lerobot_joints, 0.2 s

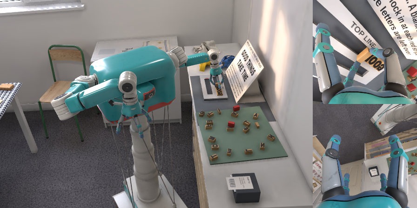R joints 99 53 -60 91 -72 110 154, 446 -183 439, -1 0 -100, 0 100 0, 126, tips 0 -73 123, 72 0 123, 0 72 123, -72 0 123. L joints -52 17 70 101 -119 87 -6, -118 668 58, 16 12 -98, 44 88 18, 35, tips 0 24 123, 90 0 113, 0 -24 123, -93 0 112. Torso joints 546. Base. Camera 1445 -520 1288, -74 33 -58, 46 89 -8
{"right_j1.pos": 98.9, "right_j2.pos": 52.7, "right_j3.pos": -59.6, "right_j4.pos": 90.5, "right_j5.pos": -71.6, "right_j6.pos": 109.9, "right_j7.pos": 154.2, "right_grip.pos": 100, "right_thumb_x.pos": 0.0, "right_thumb_y.pos": -72.6, "right_thumb_z.pos": 123.2, "right_index_x.pos": 72.4, "right_index_y.pos": 0.0, "right_index_z.pos": 123.3, "right_middle_x.pos": 0.0, "right_middle_y.pos": 72.4, "right_middle_z.pos": 123.3, "right_ring_x.pos": -72.4, "right_ring_y.pos": 0.0, "right_ring_z.pos": 123.3, "left_j1.pos": -51.9, "left_j2.pos": 17.0, "left_j3.pos": 69.6, "left_j4.pos": 100.9, "left_j5.pos": -119.2, "left_j6.pos": 87.1, "left_j7.pos": -5.7, "left_grip.pos": 28, "left_thumb_x.pos": 0.0, "left_thumb_y.pos": 24.2, "left_thumb_z.pos": 123.3, "left_index_x.pos": 90.2, "left_index_y.pos": 0.0, "left_index_z.pos": 113.1, "left_middle_x.pos": 0.0, "left_middle_y.pos": -24.3, "left_middle_z.pos": 123.0, "left_ring_x.pos": -92.9, "left_ring_y.pos": 0.0, "left_ring_z.pos": 111.5, "t1.pos": 546.5, "forward.pos": 0.0, "left.pos": 0.0, "turn_left.pos": 0.0}

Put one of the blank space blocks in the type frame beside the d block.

{"right_j1.pos": 98.9, "right_j2.pos": 52.7, "right_j3.pos": -59.6, "right_j4.pos": 90.5, "right_j5.pos": -71.6, "right_j6.pos": 109.9, "right_j7.pos": 154.2, "right_grip.pos": 100, "right_thumb_x.pos": 0.0, "right_thumb_y.pos": -72.5, "right_thumb_z.pos": 123.2, "right_index_x.pos": 72.3, "right_index_y.pos": 0.0, "right_index_z.pos": 123.3, "right_middle_x.pos": 0.0, "right_middle_y.pos": 72.3, "right_middle_z.pos": 123.3, "right_ring_x.pos": -72.3, "right_ring_y.pos": 0.0, "right_ring_z.pos": 123.3, "left_j1.pos": -51.9, "left_j2.pos": 17.1, "left_j3.pos": 69.5, "left_j4.pos": 100.5, "left_j5.pos": -119.3, "left_j6.pos": 86.6, "left_j7.pos": -6.3, "left_grip.pos": 16, "left_thumb_x.pos": 0.0, "left_thumb_y.pos": 21.9, "left_thumb_z.pos": 122.4, "left_index_x.pos": 90.3, "left_index_y.pos": 0.0, "left_index_z.pos": 113.0, "left_middle_x.pos": 0.0, "left_middle_y.pos": -20.9, "left_middle_z.pos": 121.8, "left_ring_x.pos": -93.0, "left_ring_y.pos": 0.0, "left_ring_z.pos": 111.7, "t1.pos": 546.5, "forward.pos": -0.2, "left.pos": 0.0, "turn_left.pos": 0.0}
